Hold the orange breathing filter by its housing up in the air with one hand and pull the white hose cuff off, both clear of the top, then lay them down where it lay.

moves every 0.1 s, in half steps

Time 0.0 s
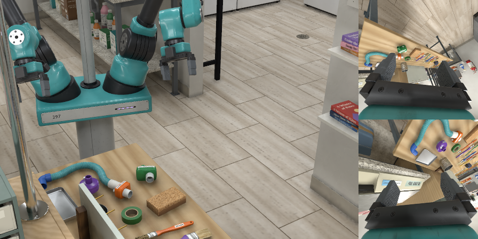C529 R378691626519585451596473490094 L498688661515585450585463463094

R500500500500500500460 L500500500500500500486
R507500499501502499500 L495502489496504499500
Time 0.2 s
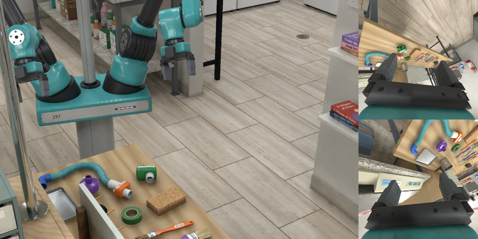C529 R379691627519585451596472490084 L498688661515585450585463463084

R518502496501506496500 L488504473493508496500
R530502491502512493500 L480506453489514494500
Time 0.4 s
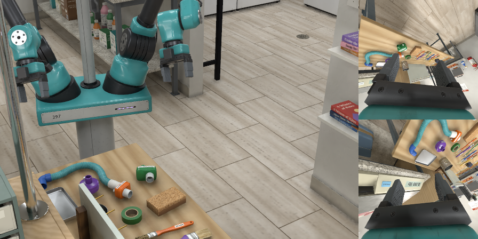C529 R381691626519585451595471487066 L496688657515583446583460461080

R538502488502516490500 L473508437483518494500
R547506485503518489500 L469514427480522494500
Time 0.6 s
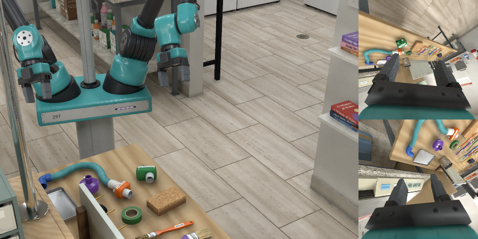C529 R386691625520585451592467480054 L493689650512579440579455458080

R553508485503520489500 L462514417476526495500
R553506485502522487500 L461516416475528497500
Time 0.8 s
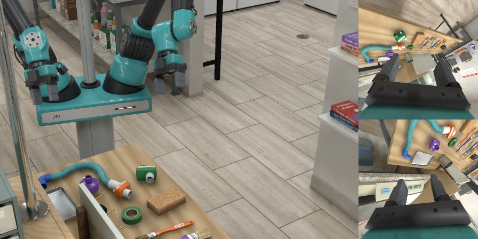C529 R392692623519585450589464472054 L489691640507573432573450454080

R550506485503524486500 L461514419476528498500
R547508485503524486500 L459516420479528501500
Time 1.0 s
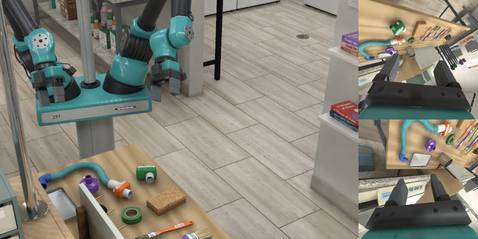C529 R397693622519584450584459463054 L484693631500567425568445451080

R544508485502524484500 L461516421479530504500
R543508487502524484500 L462518426480532505500
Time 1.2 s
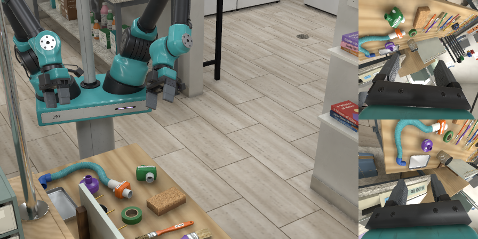C529 R402694620519584448577455455054 L480695623490560421563442448080

R540510487503524486500 L463518430483534505500
R537510487502522484500 L463518433486534505500
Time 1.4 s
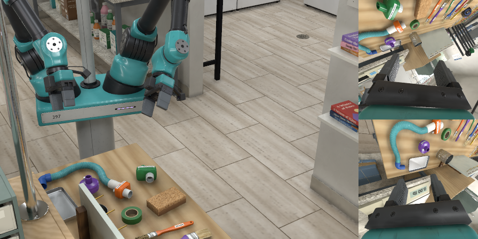C529 R407695619518583448570452448054 L476697615478555420556440443080

R536510488500522486500 L463520436486534505500
R533508488500524486500 L464520440489534505500
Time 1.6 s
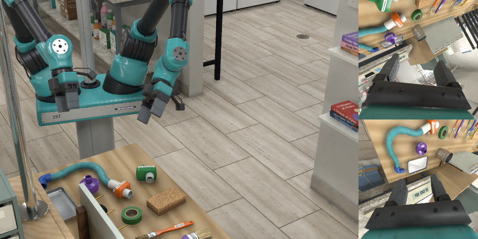C529 R410696618518582446563448442054 L472699608467551421550438439080

R531510486502524484500 L467522443491536505500
R527512488502524484500 L467522448496536504500
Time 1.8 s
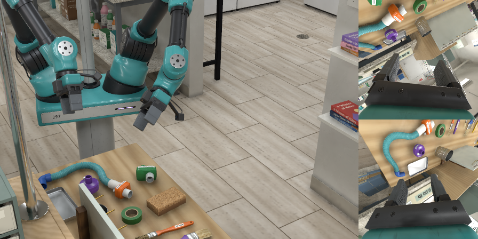C529 R414697616518582445554445436054 L468702602455548425542437434080

R527510488502522484500 L470524451497536503500
R526510489502522484500 L470526457499536501500
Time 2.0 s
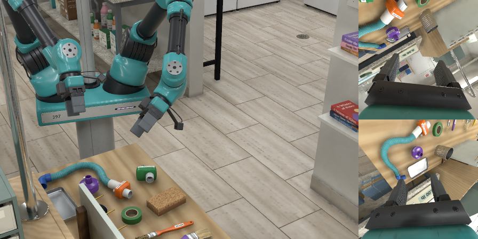C529 R417698615518581444545443431054 L465705596444548432533437429080

R524512491500522486500 L473528460501536499500
R523514489500524486500 L474528464504536496500
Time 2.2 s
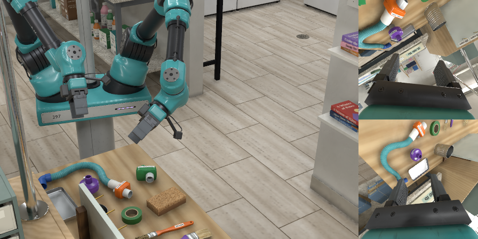C529 R419700614517580443535441427054 L462708592436549441522438425080

R520514489502524484500 L475528468506534494500
R519512490502522484500 L477528470509534492500
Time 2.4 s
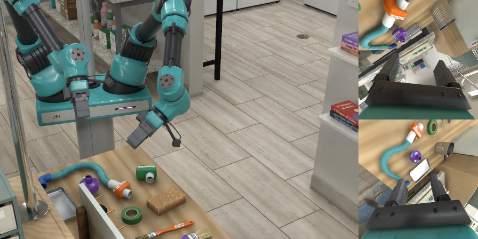C529 R422701613517580442525440424054 L459711589430552451510440421080

R517512492500522483500 L479530473512532489500
R516514490500522483500 L482532478513530485500
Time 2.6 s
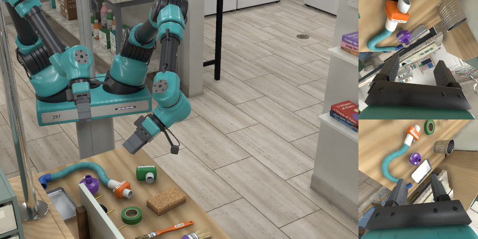C529 R423703612517579441514439422054 L457714586427558463497444417080

R516516490502522484500 L483532483514528483500
R513514490502522484500 L486530486517526481500
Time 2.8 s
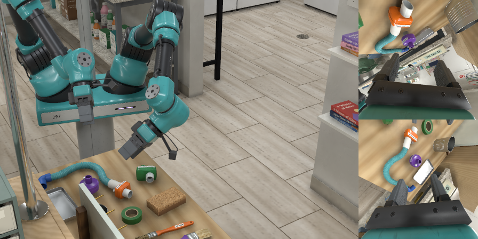C529 R425704611516578440504439421054 L456718584428565475485449415080

R511514492500522483500 L489530488517524478500
R510516490500522483500 L487530490517522478500
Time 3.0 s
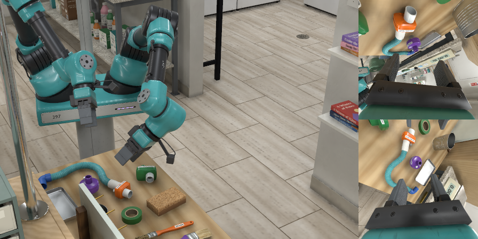C529 R426706610516578439493439421054 L455721583432572486473457414080

R510516490502522484500 L493532493519520476500
R509516492503522483500 L493530496519518474500
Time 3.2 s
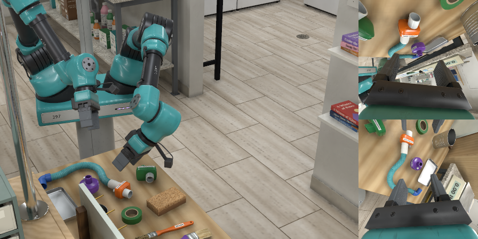C529 R427708609515577438483441421054 L454724582438579496463467413080

R507516493502522482500 L494530497520514472500
R504516493500522483500 L496530499519512471500
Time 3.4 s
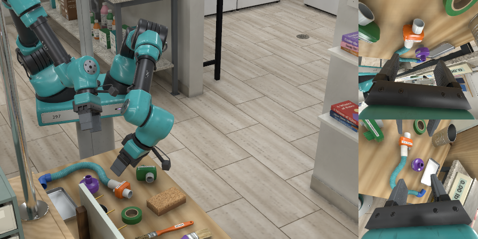C529 R428710608515577438471443423054 L453728582447585506456478413080

R504516493500520483500 L499528501519512471500
R503514494502518484500 L500524503518508472500
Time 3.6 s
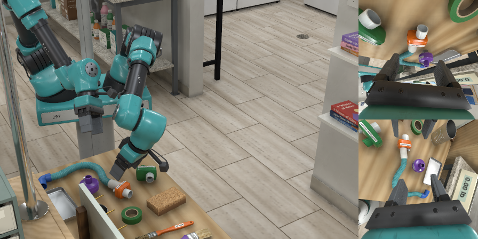C529 R429712607515576437462445425054 L454730582457589514450490414080

R501512496500516489500 L499522504515506475500
R501508496499510493500 L500514503509504483500
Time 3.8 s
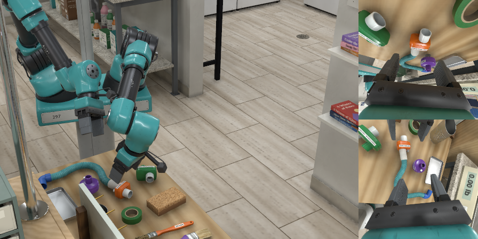C529 R429713607515575436456447428054 L453732582465592519448498415080

L499508501504502493500
R500500500501500499500
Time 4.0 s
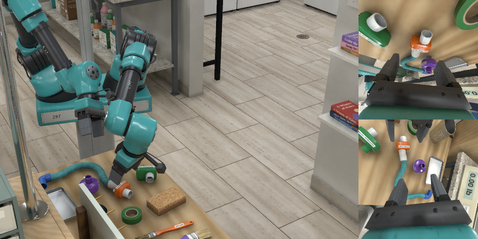C529 R429713607515575436455447428054 L453733583467592520448500415080

hold
hold
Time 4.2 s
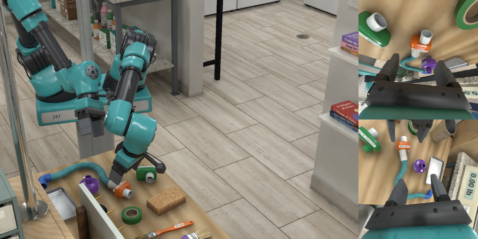C529 R429713607515576436455448427054 L453733583467592520448500415080

L501508499499500499500
L500522497497500494500
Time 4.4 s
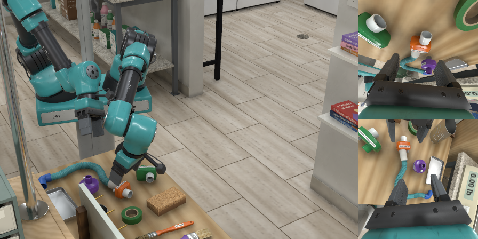C529 R429713607515576436455448427054 L454734582468593520448500415080

L500538497495502491500
L499548496493502490500
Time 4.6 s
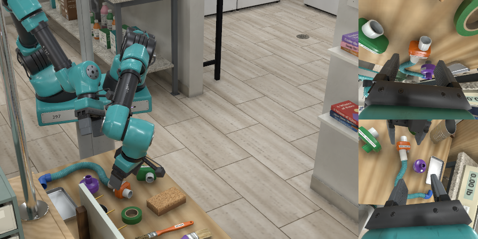C529 R429713607515576436455448427054 L453739582471594518447500415080

L500550497493502490500
L497550500495502491500
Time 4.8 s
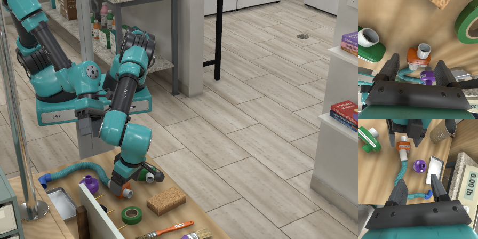C529 R429713607515576436455448427054 L453744582475595516446500416080

L497542500496500493500
L497532500497500497460
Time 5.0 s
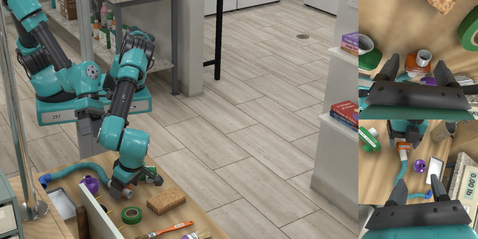C529 R429713607515576436455448427054 L453749582477596515446500416078

L499520501499500499460
L499510501500500500460
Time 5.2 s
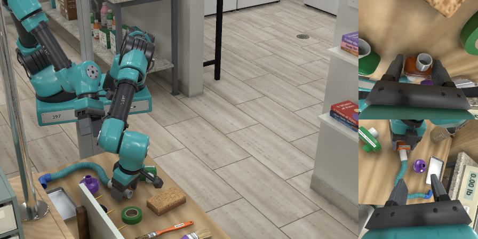C529 R429713607515576436455448427054 L453751582477596515446500416060

L500502500500500500460
L500500500500500500460
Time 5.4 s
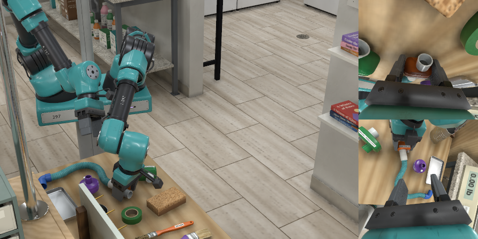C529 R429713607515576436455448427054 L453751582477596515446500416055

L500500500500500500490
L500500500500500500490
L500500500500500500490
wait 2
R506506494499500501500 L500488500
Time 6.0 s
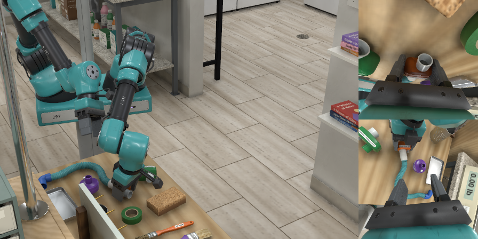C529 R429713607515576436455448427054 L453751582477596515446500416055

R514512489 L501474499499498499500
R523518483497500500500 L504460499497494494500
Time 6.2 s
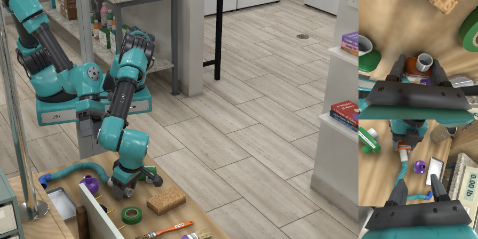C529 R430714606515575436456447428054 L453748582477596514447500415055

R527518476 L507450499499492490500
R529522475496500501500 L511442497497492486500
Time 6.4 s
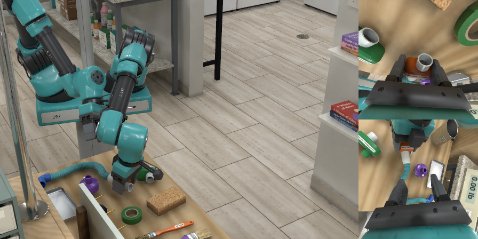C529 R433716603515575435455446428054 L454743582480597513449501414055

R532522475496500501500 L514442495497490486500
R530522477496500501500 L517446495496490487500
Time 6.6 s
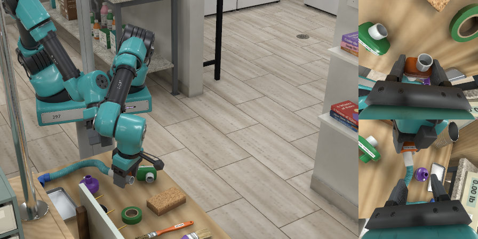C529 R437719600514574434456445429054 L455736581485598511453503412055

R526520478 L516454496497492489500
R520516483497500500500 L513462496499494490500
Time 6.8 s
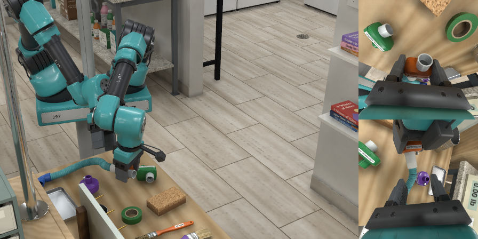C529 R440721598514573433456444430054 L457731581489599509456504410055

R516512488497500500500 L511474497499496493500
R509504495 L507486499
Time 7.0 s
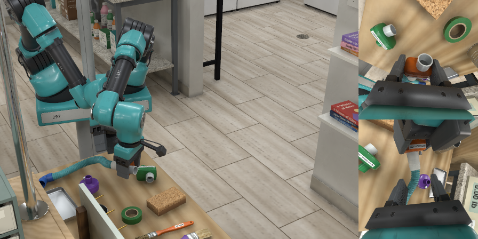C529 R442722597514572432456443431054 L458728580492599509458504410055

hold
R500500500
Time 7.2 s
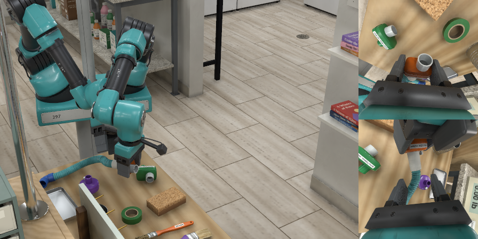C529 R442723596514572432456443431054 L458727580492599508458504410055

hold
R501502499
R507506490
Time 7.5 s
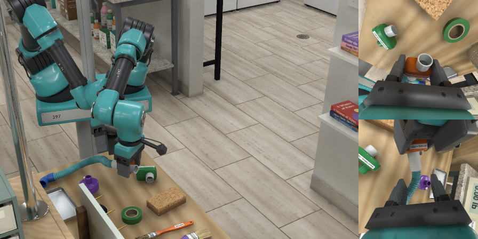C529 R442723596514572432456443431054 L458727580492599508458504410055

R517514481499500499500
R520520472
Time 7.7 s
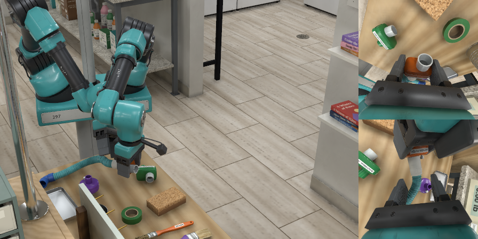C529 R445725594514572432455443431054 L458727580492599508458504410055

R522526468499500499500
R516522473
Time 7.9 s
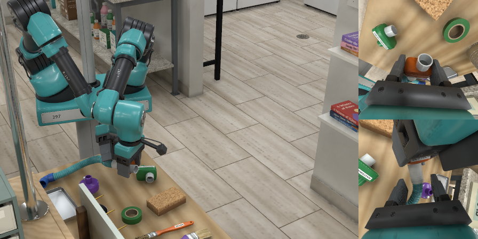C529 R447728590515571431455443431054 L458727580492599508458504410055

R510516482499500499460
R506508489499500499460
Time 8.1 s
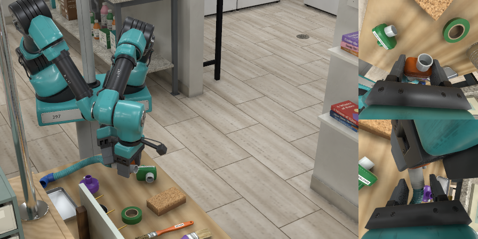C529 R448729588515571431455443431045 L458727580492599508458504410055

R502506493500500500460
R500502497500500500460
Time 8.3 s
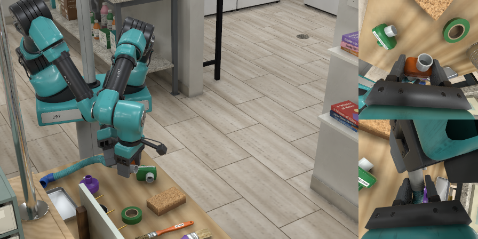C529 R448730588515571431455443431028 L458727580492599508458504409055

hold
hold
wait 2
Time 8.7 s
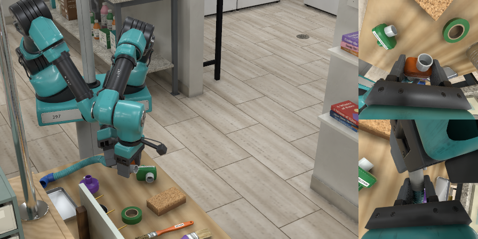C529 R448730588515571431455443431027 L458727580492599508458504409055

R494500503
R489502505
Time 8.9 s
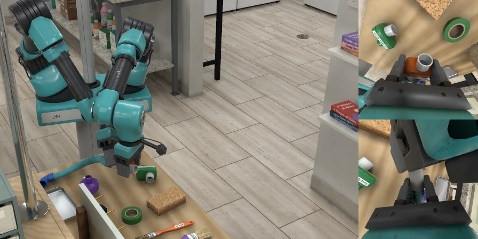C529 R448730588515571431455443431027 L458727581492599508458504409055

R483502508
R480504511
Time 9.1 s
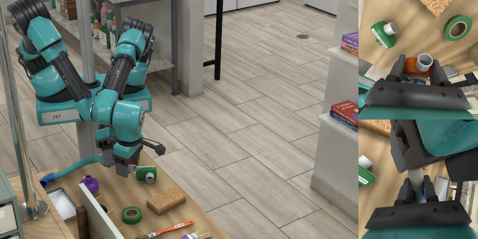C529 R446730589516571431455443431027 L457727581491599509458505409055

R476504512
R470506515
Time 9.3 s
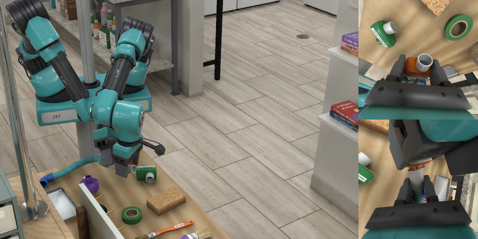C529 R444730590515571431455443431027 L457727581492599509458505409055

R469506516
R474504514
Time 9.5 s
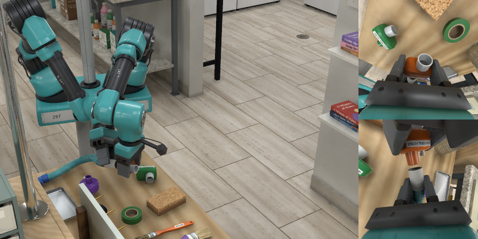C529 R441731591515571431455443432027 L459727580492599508458504410055

R480504511
R486504508
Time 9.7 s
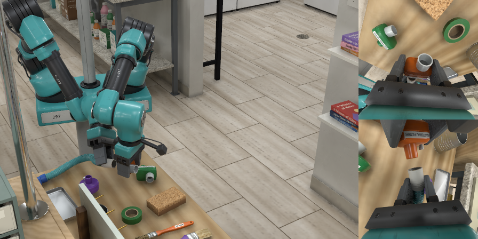C529 R439731592515571431455443432027 L458727580492599508458504410055

R493504504
hold
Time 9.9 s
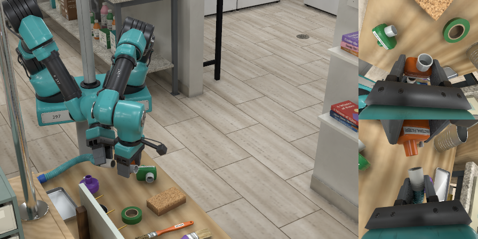C529 R438732593515571431455443432027 L458727580492599508458504410055

hold
R501506504511502497500 L500508497501500501500
